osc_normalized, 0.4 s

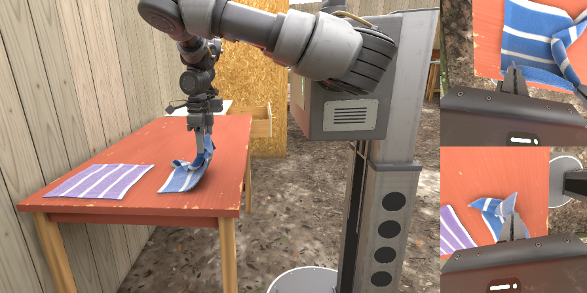R 428 -129 953, 0 0 -100, -100 3 0, 3. L 431 15 935, 0 0 -100, -2 -100 0, 4. Base. Camera 264 809 1207, 12 -94 -32, -99 -11 -6

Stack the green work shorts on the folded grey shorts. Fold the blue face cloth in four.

[-0.220, 0.007, -0.028, 0.000, 0.000, 0.000, 1.00, -0.218, 0.003, -0.029, 0.000, 0.000, 0.000, 0.98, 0.000, 0.000, 0.000]
